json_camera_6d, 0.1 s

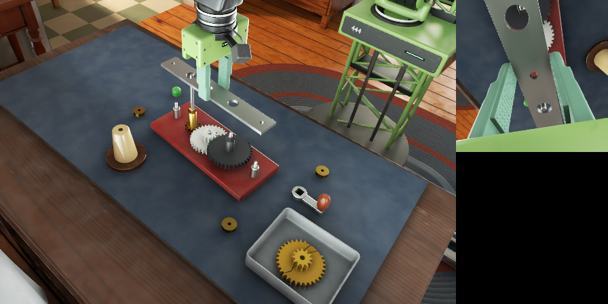R -26 -113 702, -5 69 73, -70 49 -51, 39. Camera 606, 5 -69 -73
{"arm": {"position": [-0.026, -0.113, 0.702], "rotation": [0.708, 0.538, -0.459, -0.705, 0.490, -0.513], "gripper": 0.039}}

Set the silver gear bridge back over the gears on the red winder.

{"arm": {"position": [-0.028, -0.095, 0.723], "rotation": [0.708, 0.538, -0.459, -0.705, 0.490, -0.513], "gripper": 0.000}}
